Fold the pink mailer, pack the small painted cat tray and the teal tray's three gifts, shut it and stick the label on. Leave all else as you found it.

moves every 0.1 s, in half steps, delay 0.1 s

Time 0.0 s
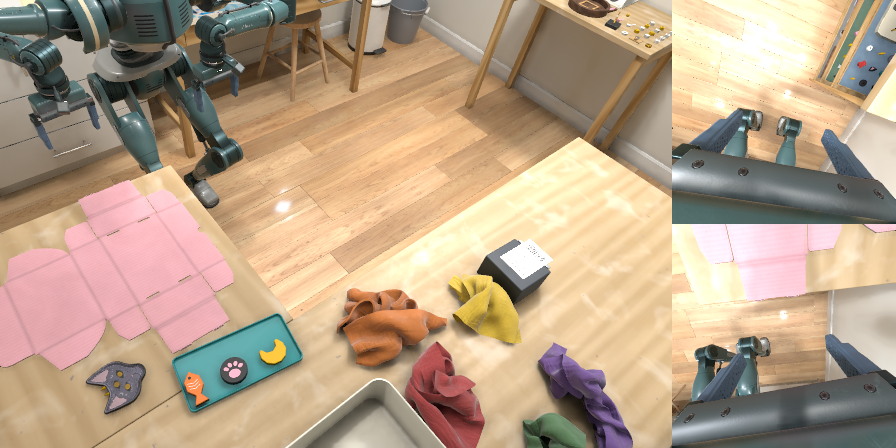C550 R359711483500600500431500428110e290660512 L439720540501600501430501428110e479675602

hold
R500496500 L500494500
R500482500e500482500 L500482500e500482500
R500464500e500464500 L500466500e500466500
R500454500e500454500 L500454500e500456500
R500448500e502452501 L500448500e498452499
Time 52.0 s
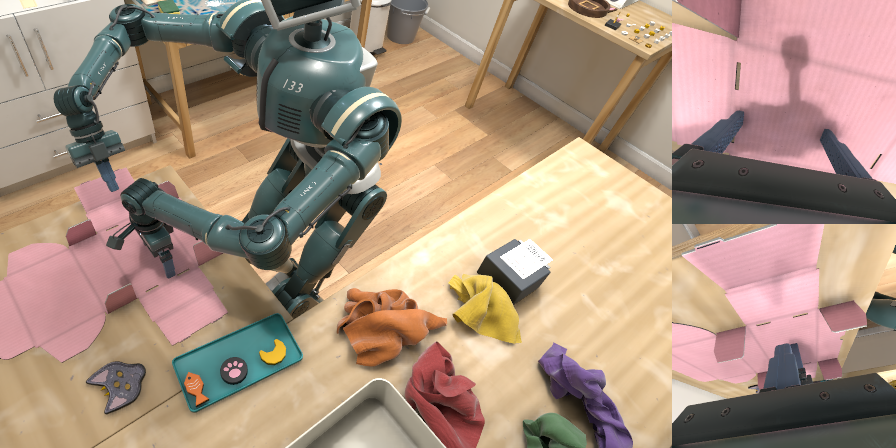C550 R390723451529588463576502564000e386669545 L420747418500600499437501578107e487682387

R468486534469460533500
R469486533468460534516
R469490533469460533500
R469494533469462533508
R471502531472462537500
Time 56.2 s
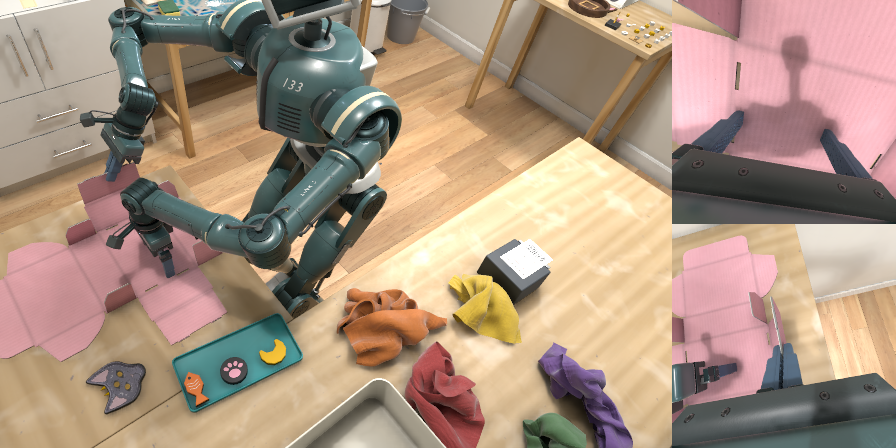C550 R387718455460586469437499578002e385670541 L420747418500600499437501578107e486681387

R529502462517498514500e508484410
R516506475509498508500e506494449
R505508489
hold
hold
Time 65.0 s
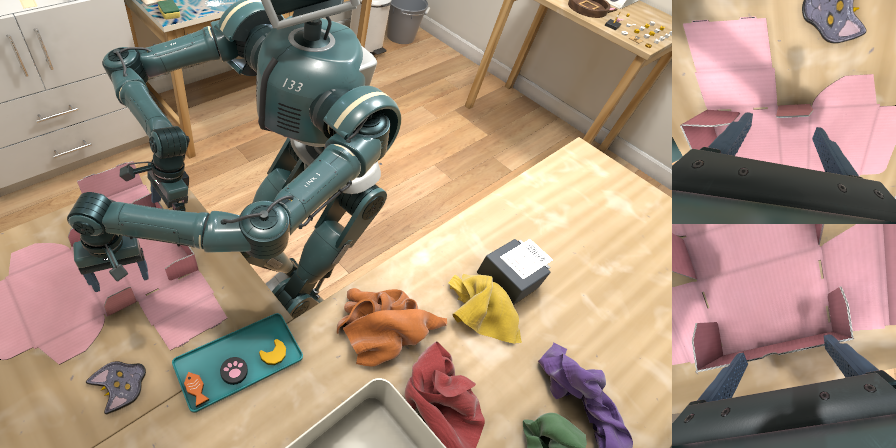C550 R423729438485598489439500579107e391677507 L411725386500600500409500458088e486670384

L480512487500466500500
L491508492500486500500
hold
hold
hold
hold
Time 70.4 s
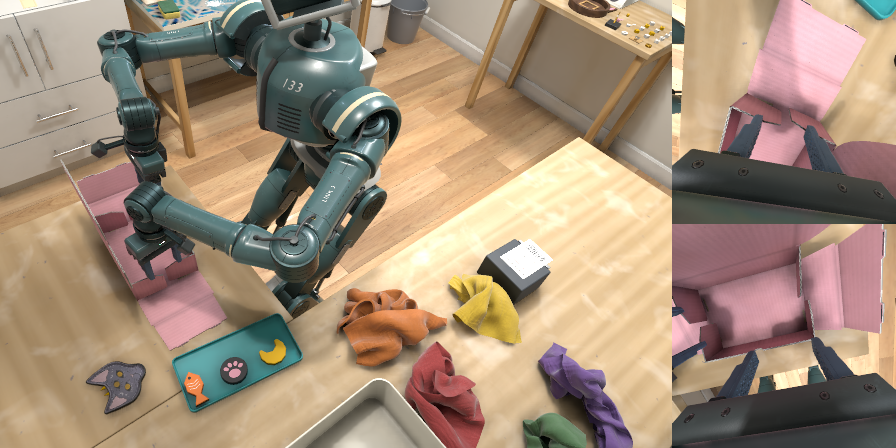C550 R414713444496600496439501579070e387669515 L430731401499600500432499427058e501675377

R430482550489500484500
R421498556483500482492
R416504560480500483500
R417504558478500483494
R419512552473502487500
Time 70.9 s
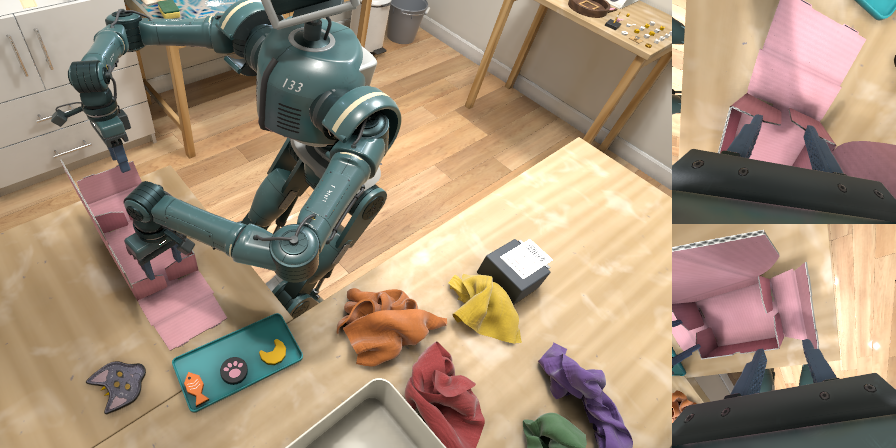C550 R394707459512598485440519578051e385669541 L430731401499600500432499427058e501675377

R420522543466506490500
R422540526453514499500
R428556508444522509500
R451574499455518511500
R472582496474512507500
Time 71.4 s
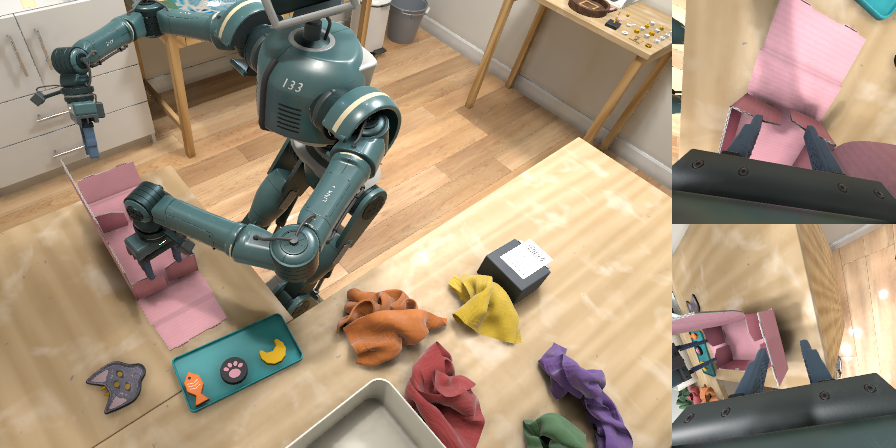C550 R373715469511584447449551569045e393675568 L430731401499600500432499427058e501675377

R487556494489506502500
hold
hold
R501502498500500500500
hold
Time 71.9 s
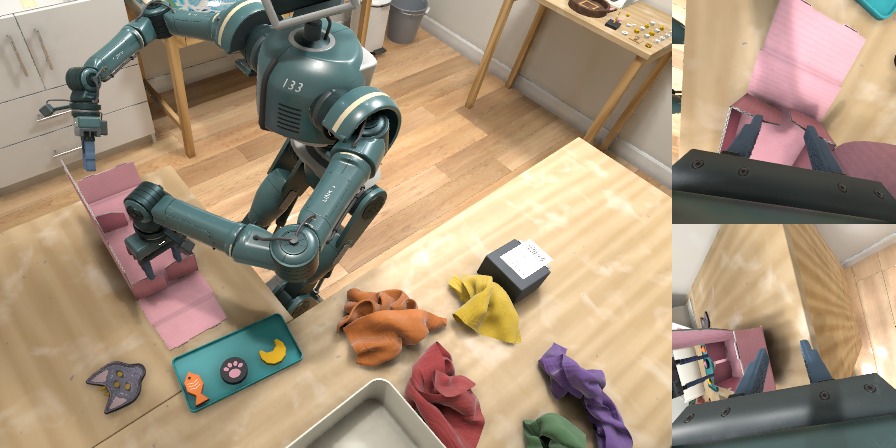C550 R369726469505577436450558565045e396678572 L430731401499600500432499426058e501675377

hold
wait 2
R498504496
R497504493
R498504496
hold
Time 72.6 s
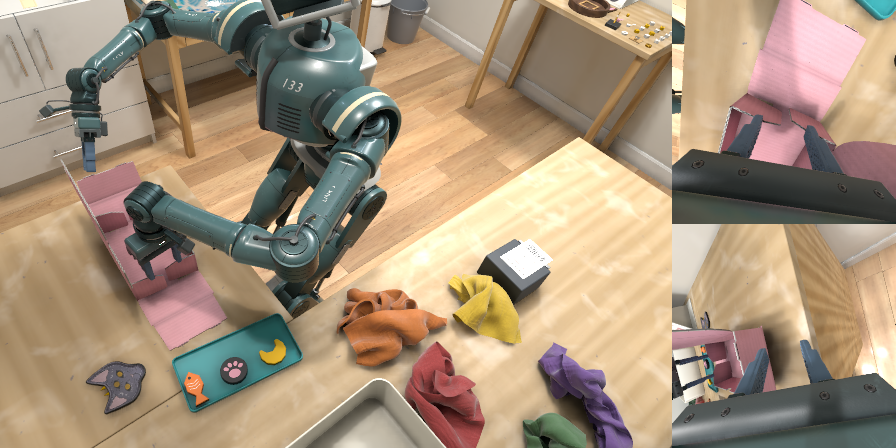C550 R369727468505577436450558565045e396678572 L430731401499600500432499426058e501675377

hold
hold
R518506471
R537512443497500498512
R545518434488500490500
R543522440480500483518
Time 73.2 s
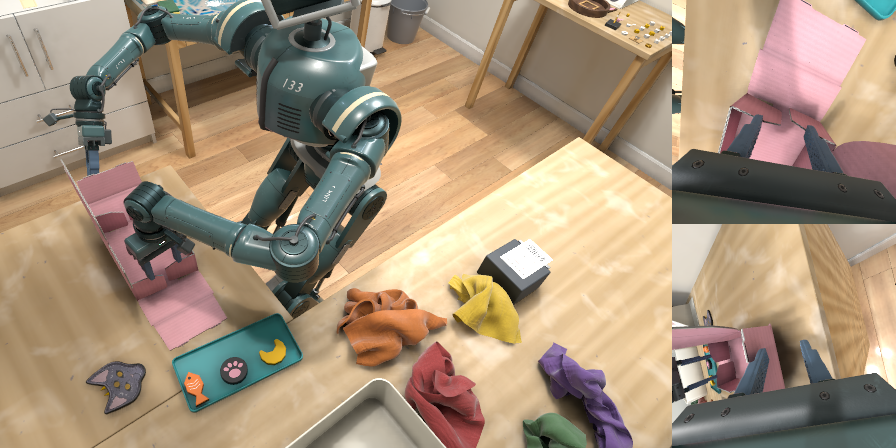C550 R374728461507575434451560563049e395680569 L430731401499600500432499426058e501675377

R539518447482500488500
R538512453491502496495
R533502460505502508500e488498471
R528496463515502517500
R527494465520504520500
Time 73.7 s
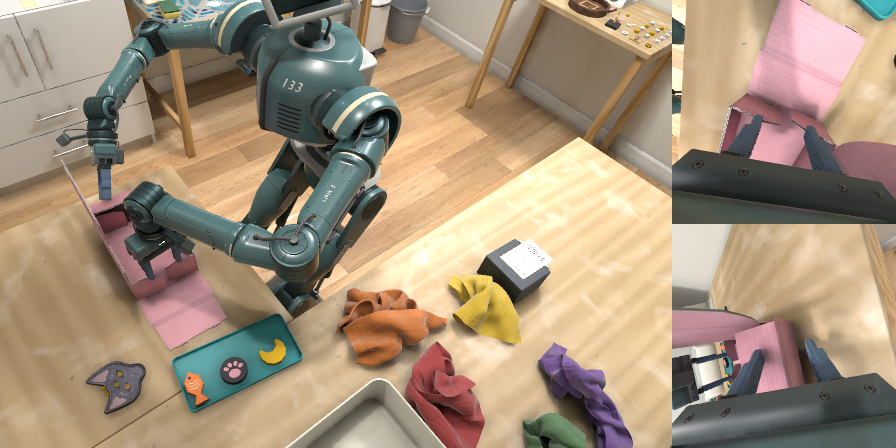C550 R384730447508569428454566559058e393686562 L430731401499600500432499426058e501675377

R527498465521506523505
R524502466521504526500
R522504469521504526505
R516506475520504527500
R511514483522502528489
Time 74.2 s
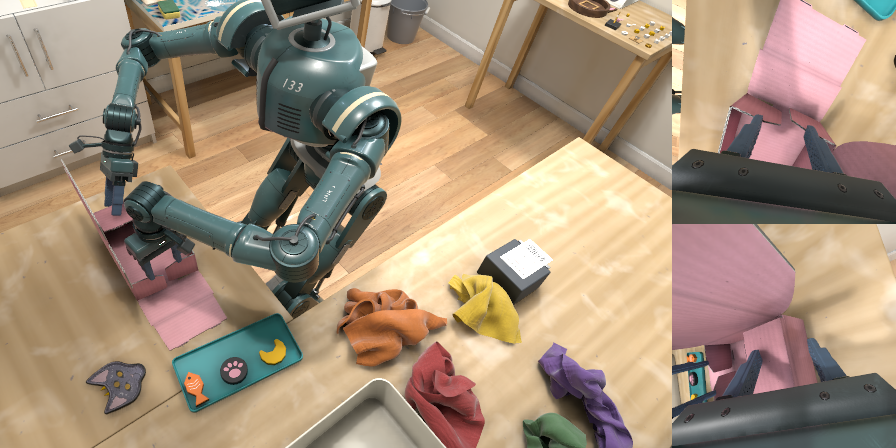C550 R392729439487581443445541572064e389686546 L430731401499600500432499426058e501675377

R504524491522502528500
R499532497522504528479
R493534503519502529500
R493532507516500527490
R492532509511500519486
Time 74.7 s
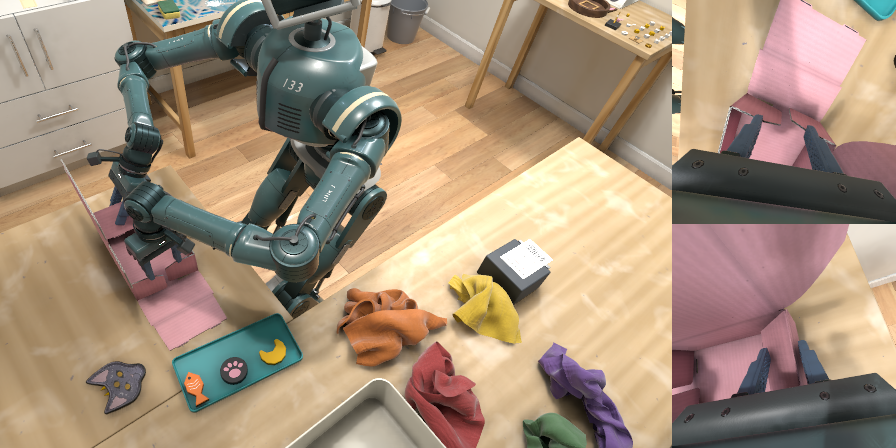C550 R392734438464584459440513579040e389687532 L430731401499600500432499426058e501675377

R489528510509500513488
R491526511505500508500
R490528512503500502490
R491520511504502498488
R493512507502502497492
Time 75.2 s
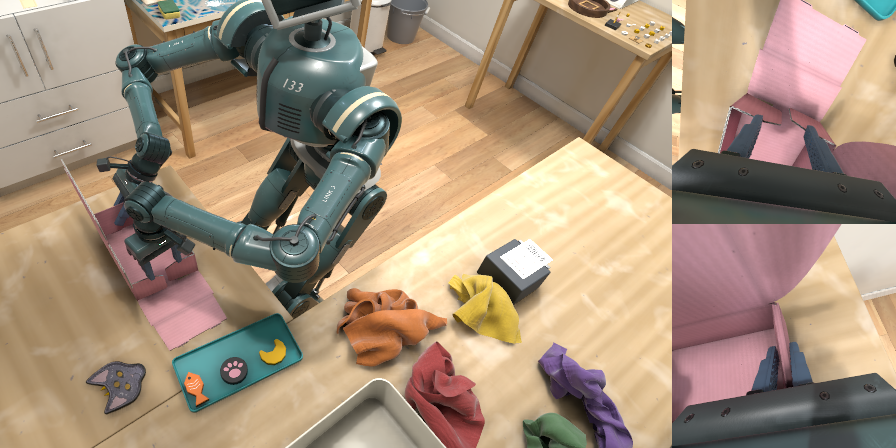C550 R390740440454581464439500579015e390689530 L430731401499600500432499426058e501675377

R494508506502500497493
R495506504503500499494
R495506504503500499495
R495504504503500499495
R496504502503502499495
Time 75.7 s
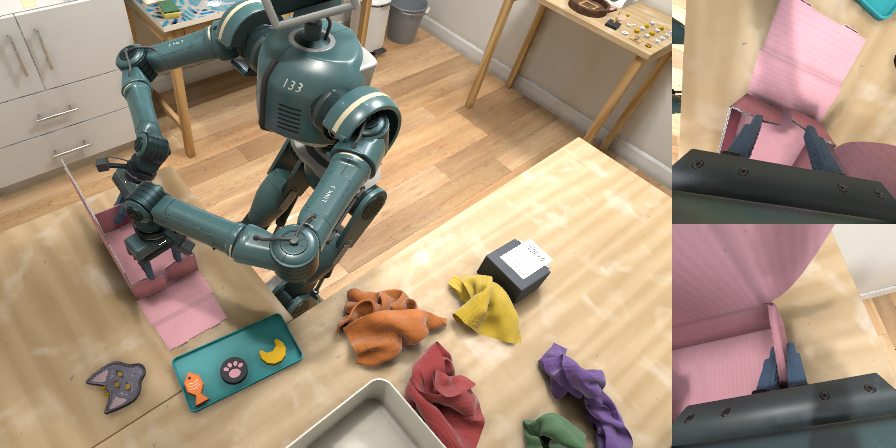C550 R390740441454581464439501579009e389689531 L430731401499600500432499426058e501675377

R496504502
hold
hold
R498504499501500498507
R499506497
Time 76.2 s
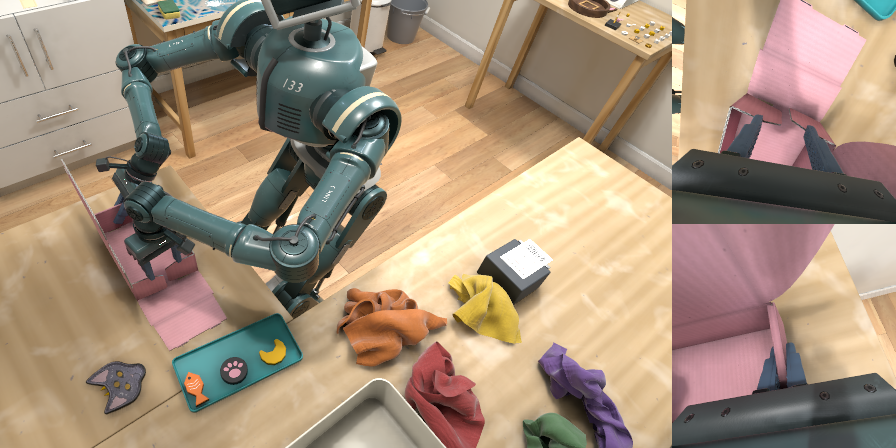C550 R390740441454581464439500579008e389689531 L430731401499600500432499426058e501675377

R499514497
R499522497
R499530497
R499538497
R501546498
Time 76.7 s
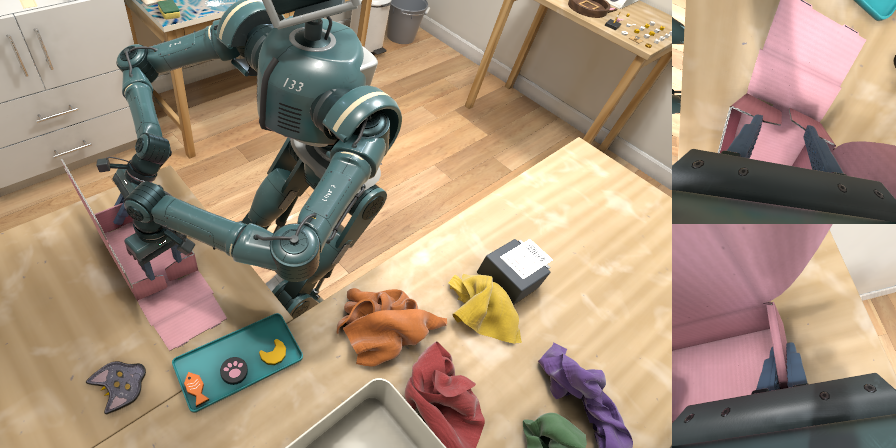C550 R390741441453580464439500579009e390689531 L430731401499600500432499426058e500675377

R501548498 L498520496
R501552498
R501556498
R501556498
R499550497500500500510
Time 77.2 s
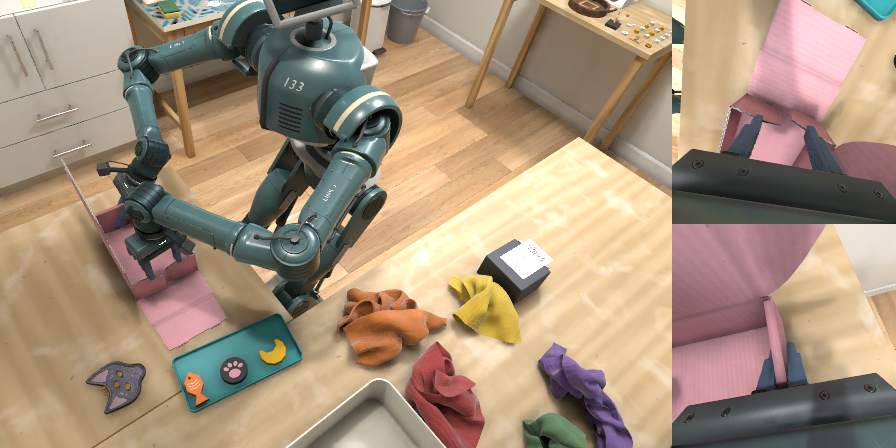C550 R390743441454582465439500579010e390690530 L430731401499600500432499426059e500675377

R499550497500500500508
hold
R497544498
hold
hold
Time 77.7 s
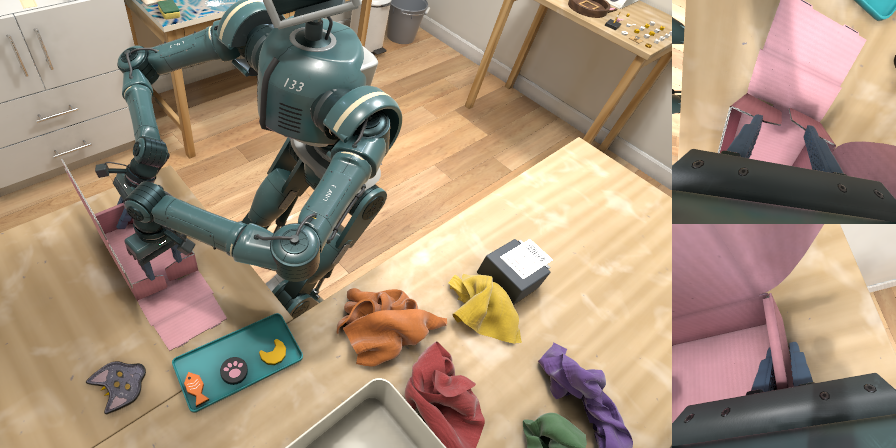C550 R391744441457584465439501579018e390690531 L430731401499600500432499426058e500675377

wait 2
R495534497497502508494 L505492492499528497500
R495526497497502508490 L513470487499556497492
R495516497 L520466480500564500500
R495508497 L527482472500564500485
R495506497 L534496465500564500500
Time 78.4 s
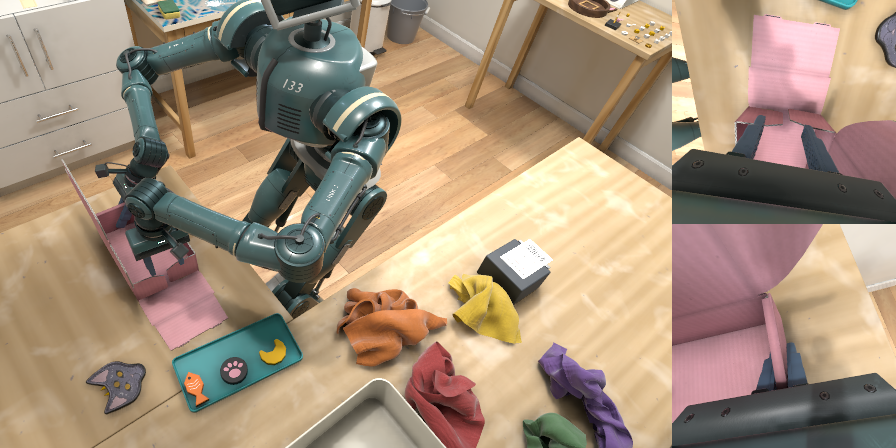C550 R391744441457584466439500579009e390690530 L432727399500600500415499447051e504672375

R495506497496500507497 L538504463501564498489
L539510461500564500500
L538514460500564500488
L538520456500564500500
L538528448498566499488
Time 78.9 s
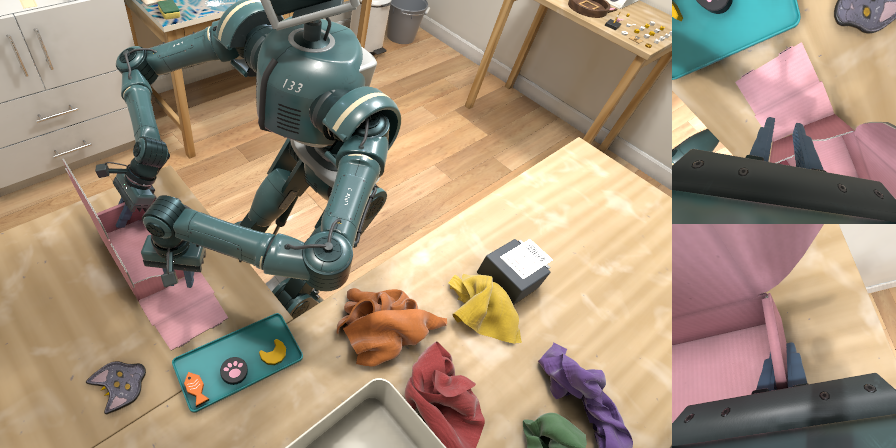C550 R391744441457584466439500579009e390689530 L442726389499600500400499506026e516671371

L537542438498566499500
L534552432500564500489
L531556430500562500500
L528552437500558500500
L518534461500538500500
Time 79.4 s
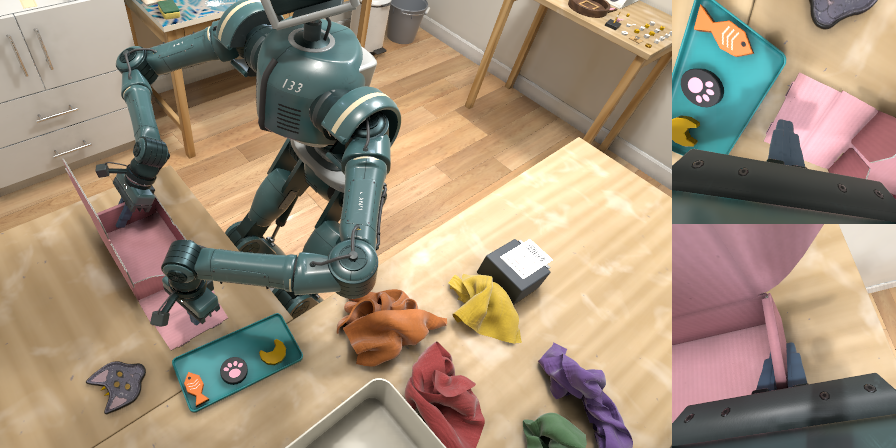C550 R391744441457583466439500579009e390689530 L453738371500600500426500567000e527674369

L506514483500516500500
hold
hold
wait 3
L499500502
L498500503
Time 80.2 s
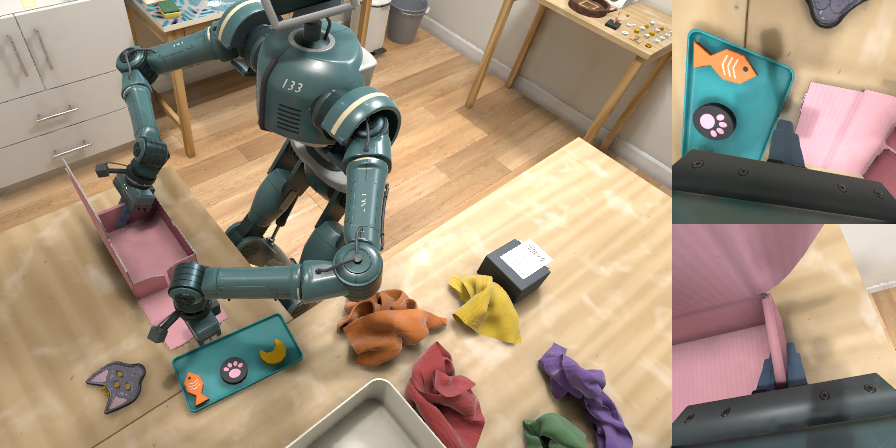C550 R390744441457583466439500579009e390689530 L455742366500600500439500579000e529675369

L499500502
hold
hold
L498506506
L497512512500498500500
L498518511
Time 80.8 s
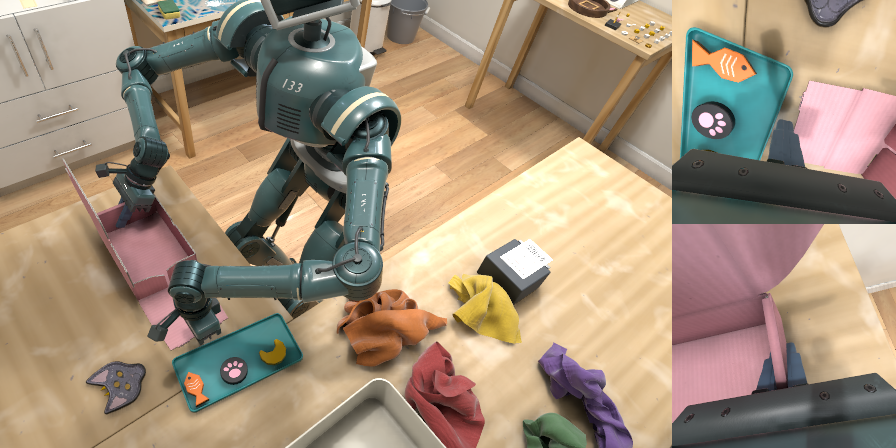C550 R390744441457583466439500579009e390689530 L455742366500600500439500579000e529675369

L497522505
L497524501
L499522502
L495512508
L490502512
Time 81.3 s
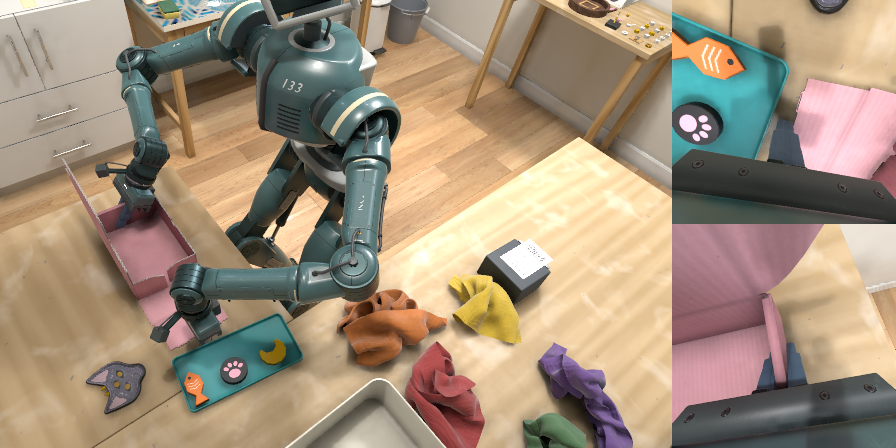C550 R390744441457584466439500579009e390689530 L455748368500600500438500579000e528677370

L490494512507500504500
L491480511514500511500
R498508496 L490470512521502519500
L489468514526502522500
L486468517528500523500
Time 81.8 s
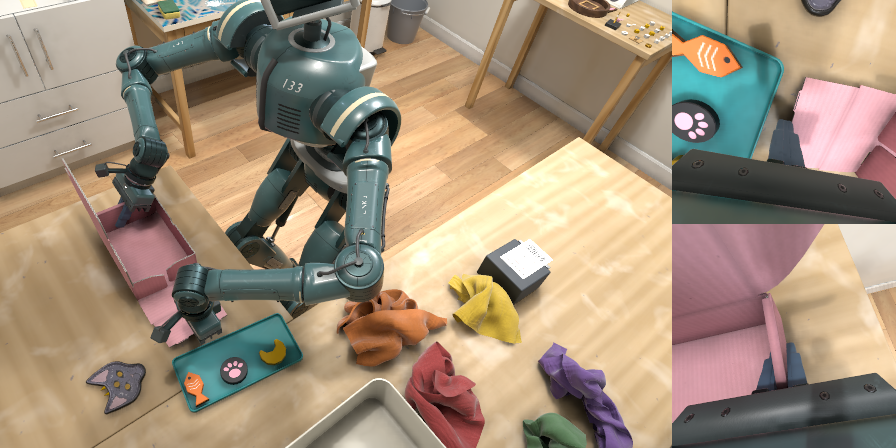C550 R390744441457583466439500579009e390689531 L454744370493599508438489578000e531677369

L481470521530500524500
L479472525531502525500
L477474528530502524500
L474476533521500519500
L469474537514500511510e496496500
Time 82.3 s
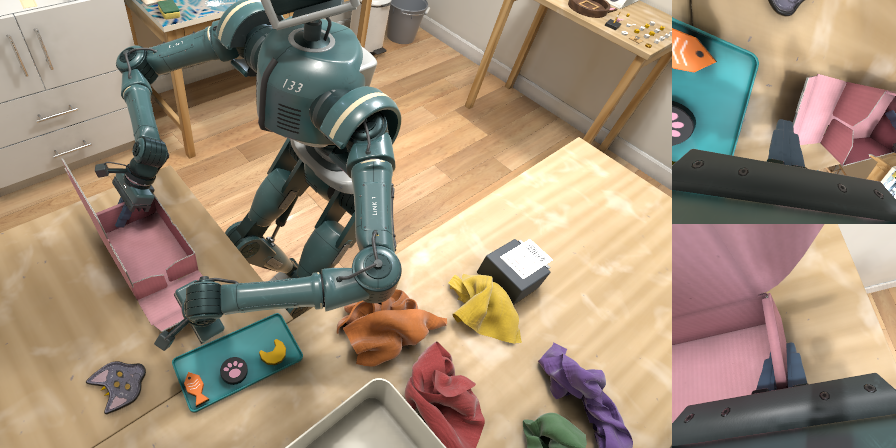C550 R390744441457584466439500579009e390689531 L450736374474590534444457571000e537678370

L468472539505500503508
L470474535497500498519
L472478532496498500500
L475480531498498503525
L477482528499496509500
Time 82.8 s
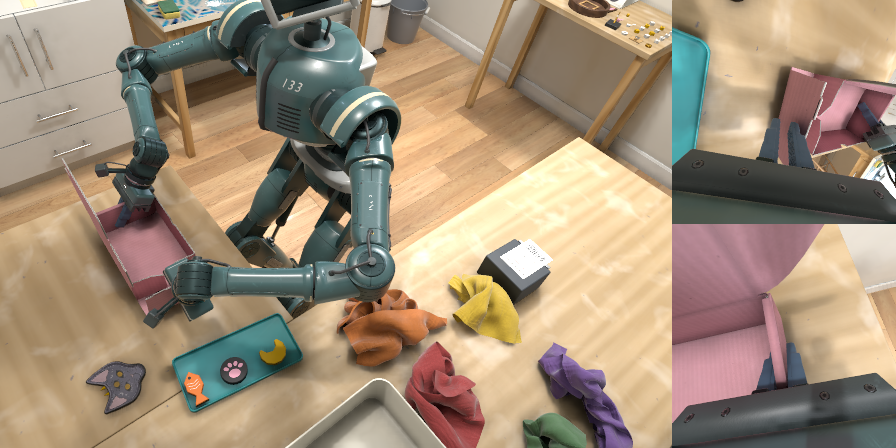C550 R390744441457584466439500579009e390689531 L443729384470588537445453569017e533676369

L480488523498496511500
L487496513498496506500
L495500504
hold
hold
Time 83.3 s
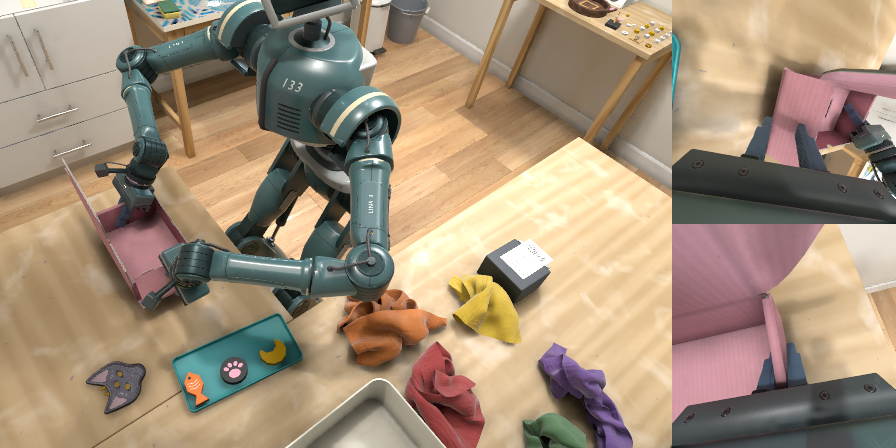C550 R390744441457584466439500579009e390689531 L439726389464587535446450568033e533676369

L491502511497496508513
L481504521495490516526
L479506525494488517500
L478508524494490517530
L477512525495490518500
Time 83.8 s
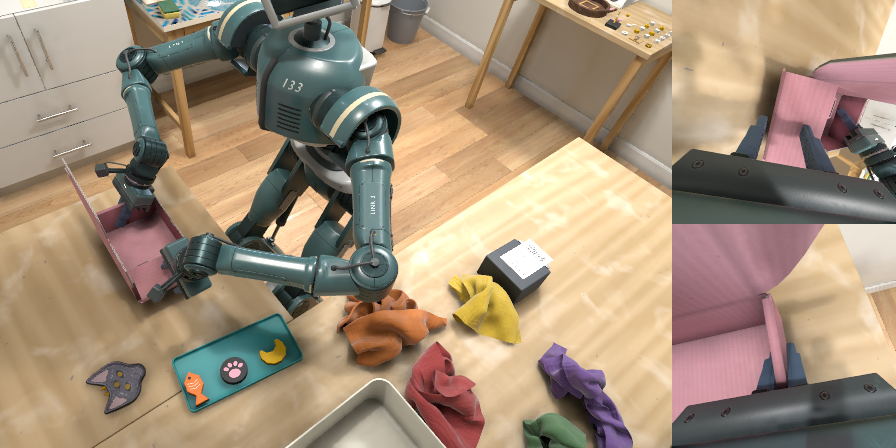C550 R390744441457584466439500579009e390689531 L436726392455584530447448567046e536677369

L477514528494488517508
L475516531485488512500
L474514533475488505491
L479510529471490498500
L484508521468494491500
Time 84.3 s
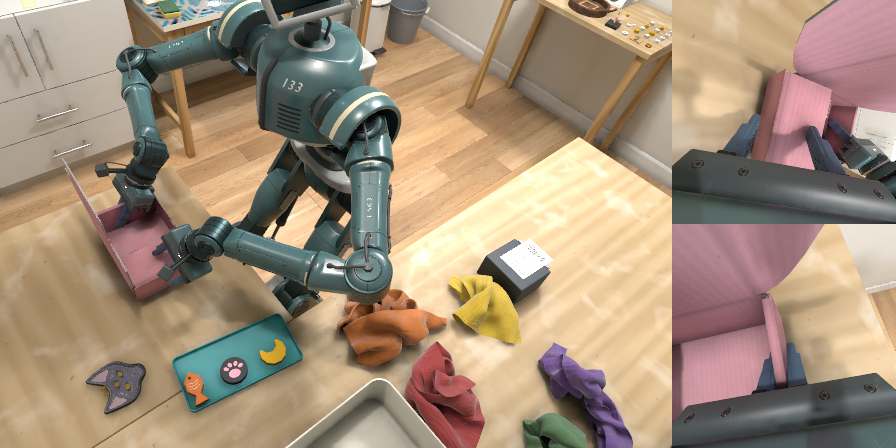C550 R390744441457583466438500579009e390689531 L430729400440579516448447567064e533681370

L487512513468496487500
L487516506469496485489
L486524496468496484500
L485530486468498487484
R499506494494500506500 L484532480470500490500
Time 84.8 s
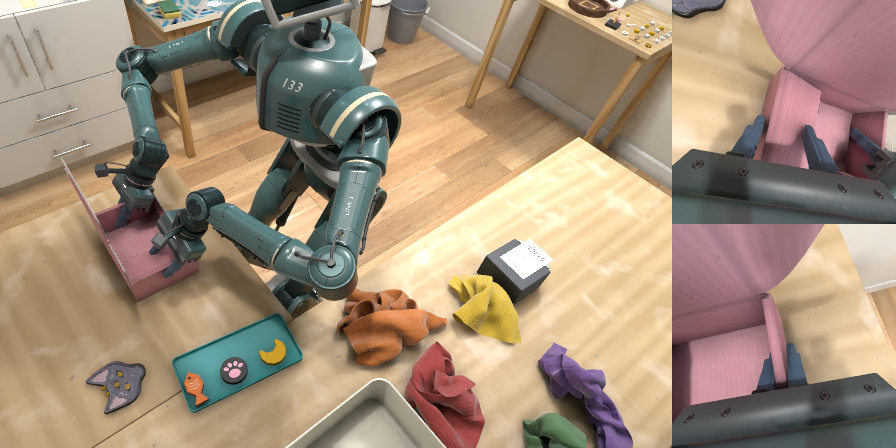C550 R390744441457584467439500579009e390689530 L426732404449585485440477576052e517682372

R502506494 L485532479474500493482
L486530477480500494500
L488528478488500497490
L496528481494500498496
L503528485498500499490
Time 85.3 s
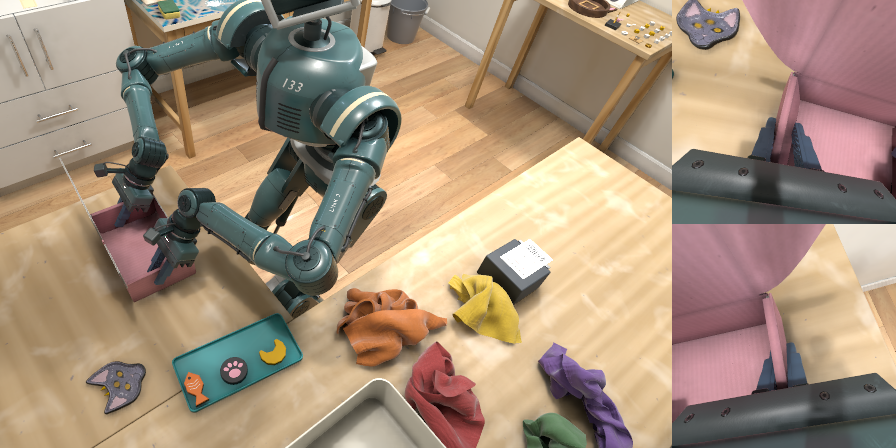C550 R390744442456584468441500581009e390689530 L423738399454582465438499579024e509683375

L503524485499498497490
L504518486499498497490
L504516486498498496490
L504514486497498493490
L504514486497498493490
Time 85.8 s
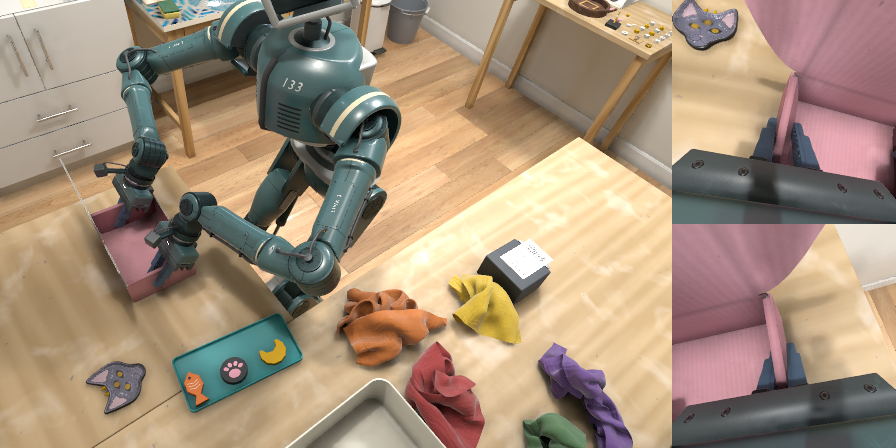C550 R390744441456584468441500580009e390689530 L423739398452581466439497579021e510684375

hold
hold
hold
L502512489
L500510493495498492510
L499508494
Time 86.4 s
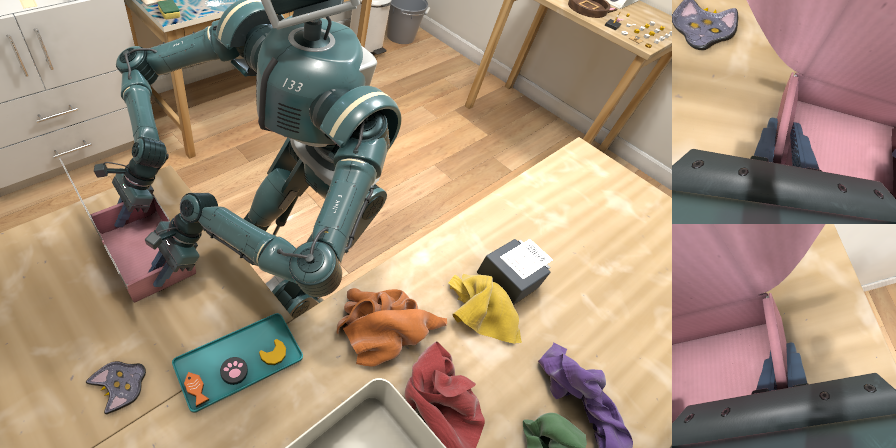C550 R390744441456584468441500580009e390689530 L423739398452581467439496579020e511684375

L496502500
L496498502
L496498502
L495506504
L495514504500500500493
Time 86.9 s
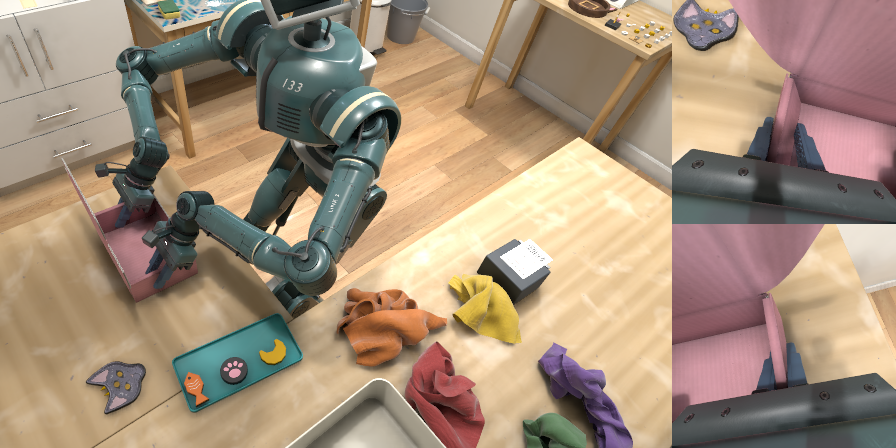C550 R390743441456583467440500580009e390689530 L423740398455582465439500579030e508684376

L497514501500500500500
L500508500500500500490
R500508496 L502504501501500498490
L503502499499500497490
L504500498498500499490
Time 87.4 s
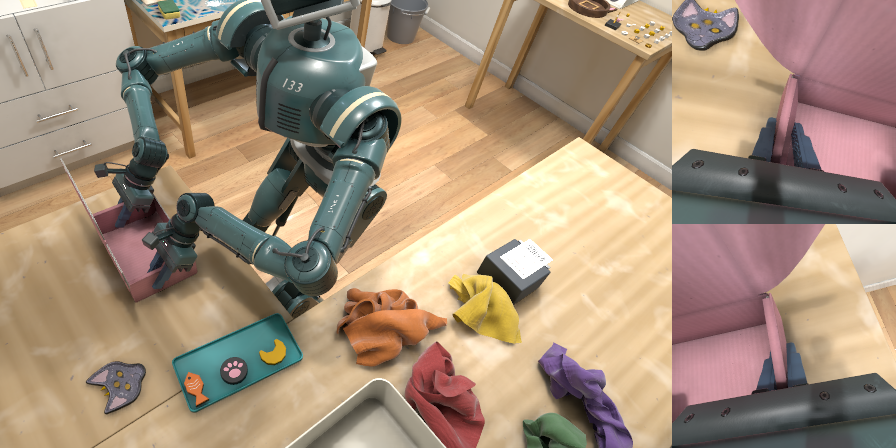C550 R390744441456584467440500580009e390689530 L423740398454582465438499579023e509684375

L504500498498500499490
L502500497498500496490
L502502497498500496491
L501502498498500496491
L501502498498498496492
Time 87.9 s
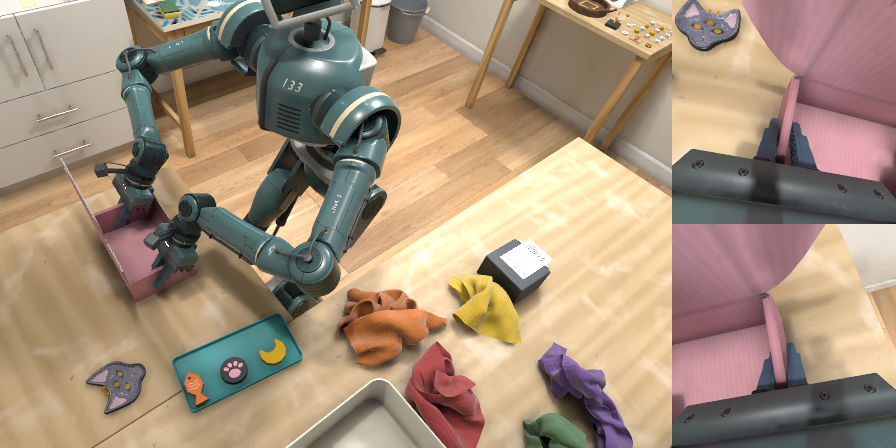C550 R390744441457584467439500579009e390689530 L423740397453581466439498579016e510684375

L498502499498498496493
L497502501499500497494
L496500502499500497495
L496500502499498497495
L498500503500498500495
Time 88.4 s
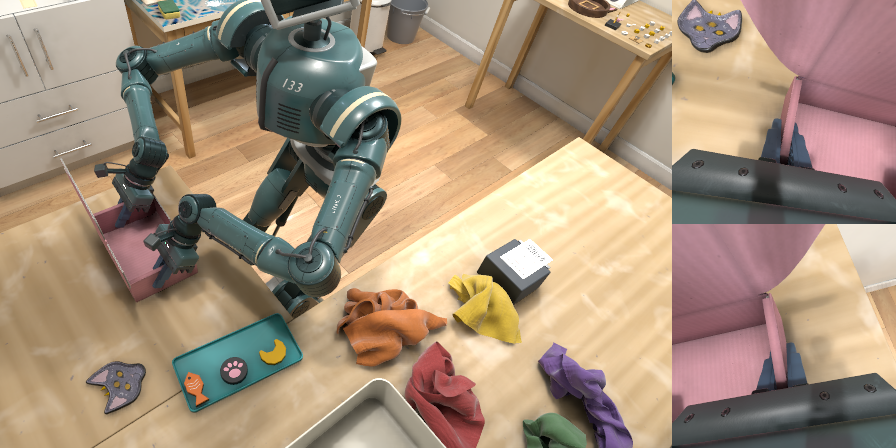C550 R390744441457584467439500580009e390689530 L424740396454582465439500579009e510683375

hold
hold
L497506501503498499507
L497510501
L498518499
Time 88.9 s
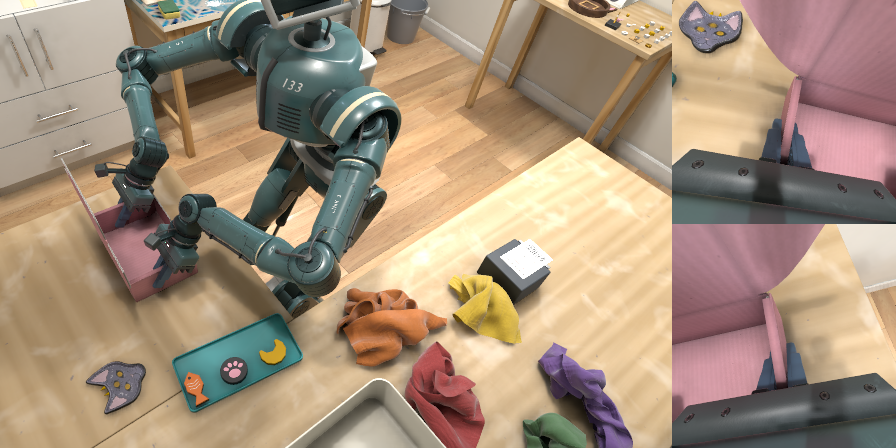C550 R390744441456584467439500579009e390689530 L424740396454581464439500579008e510683375

L498526499
R500512496 L500532500
R500518496 L500538500
R500524496 L500546500
R499530497 L499550502
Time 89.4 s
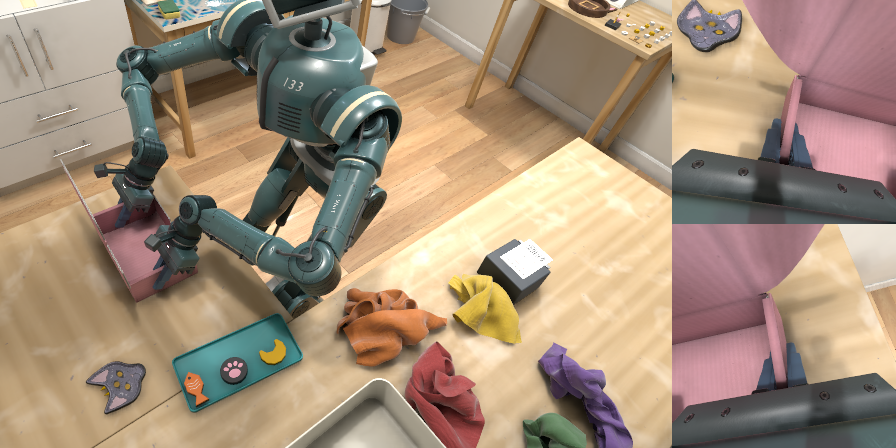C550 R390744441457584467439500580009e390689530 L424741396454581464439500579010e510684375

R499538497 L499550502
R499542497 L499550502
R499544497 L500550500
R499544497493498507508 L500548500500498500510
L498548499500498500507
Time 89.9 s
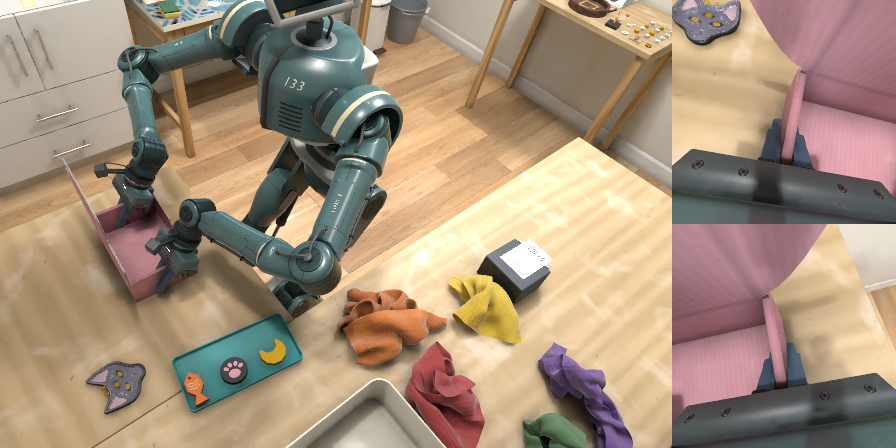C550 R390744441457584467439500580009e390689530 L424744396455582465439500579010e510685376

R499544497
R498544499497500508500
hold
hold
hold
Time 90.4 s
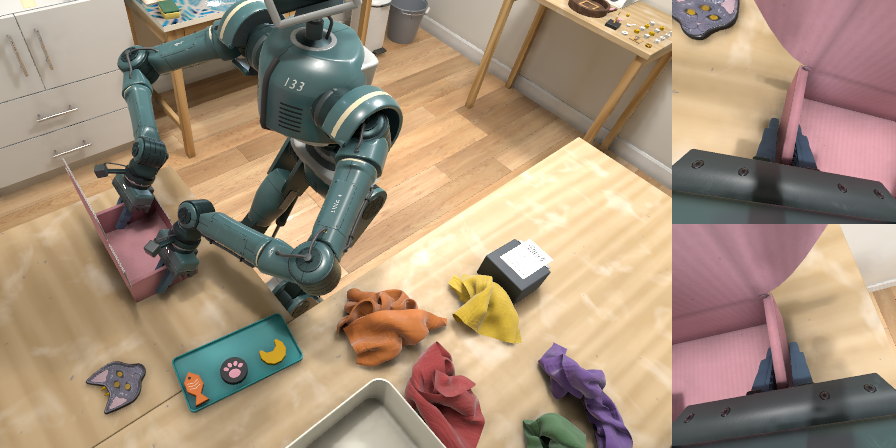C550 R390744441457584466439501579017e390689530 L424745397456583467439499579017e510685376

hold
R498520499496500507503 L498516496495498504503
R498494499496500507512 L497490498495498504512
R498464496 L494462498
R499436494496500507514 L493434500494500506512
R502426497503500499500 L498426503501500498500
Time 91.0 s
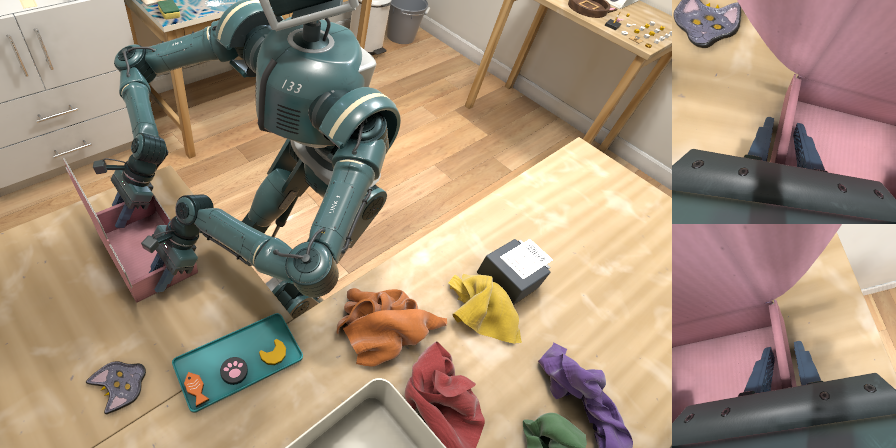C550 R390739440456583465439501579033e389688530 L424739397456583466438500579033e510684375

R504430498509500489512 L501430503508500488512
R503436499516500479500 L502436501516500479500
R503444502521500475500 L502444504521500475500
R504466500514500483500 L502468504515500484500
hold
